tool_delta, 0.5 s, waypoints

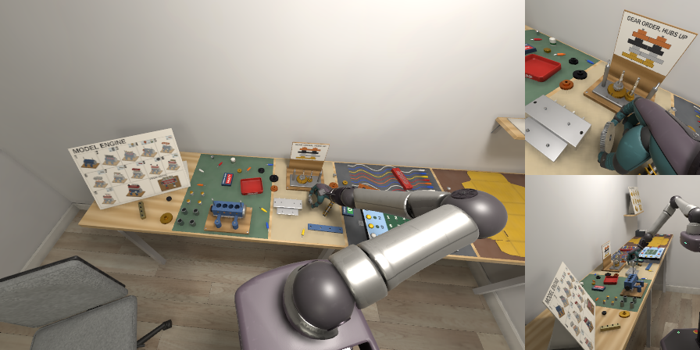R 231 837 527, -37 93 -2, -6 0 100, 31, tips 15 14 125, 15 75 126, 6 45 62, -10 42 56, -22 42 51. Base. Camera 879, 0 78 63, 100 0 0

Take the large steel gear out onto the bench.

R502503501500546500485t501512499i501489499m500499501r500500500l500500500 B500500500
